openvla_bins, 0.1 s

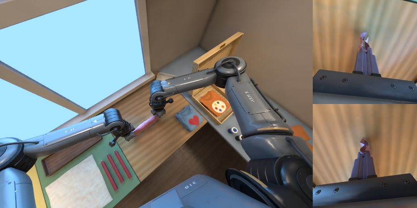R 11 69 734, 0 40 92, 61 72 -31, 2. L -169 195 680, 0 40 92, -61 -73 31, 2. Base. Head -25 67. Camera 844, 0 -40 -92

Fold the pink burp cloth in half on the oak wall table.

128 128 128 128 128 128 0 128 128 128 128 128 128 0 128 128 128 128 128
